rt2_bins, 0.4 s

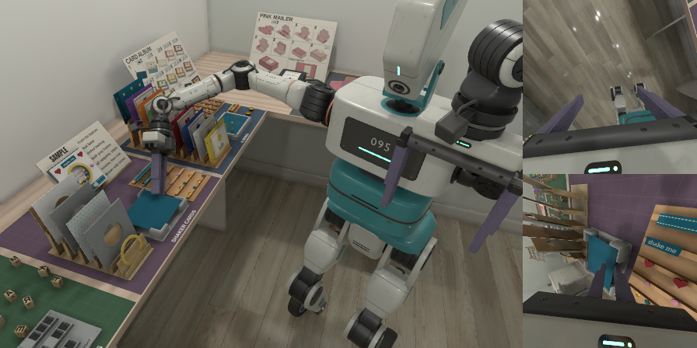R 453 -503 895, 53 50 -69, -65 -28 -70, 20. L 399 187 1218, 0 0 -100, 0 -100 0, 128. Base. Camera 874 231 1603, -61 -49 -62, -65 75 4

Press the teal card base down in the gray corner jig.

0 122 129 131 127 132 128 215 128 128 128 128 128 128 0 128 128 128
